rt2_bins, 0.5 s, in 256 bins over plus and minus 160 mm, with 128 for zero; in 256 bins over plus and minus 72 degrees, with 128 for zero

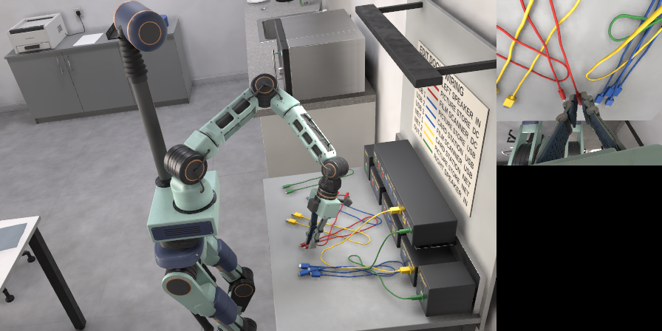R 405 -80 52, -34 -15 -93, 39 -92 0, 11. Base. Camera 313 -1231 1160, -6 83 -55, 99 -2 -13

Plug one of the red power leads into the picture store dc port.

0 157 145 144 128 128 180 255 128 128 128
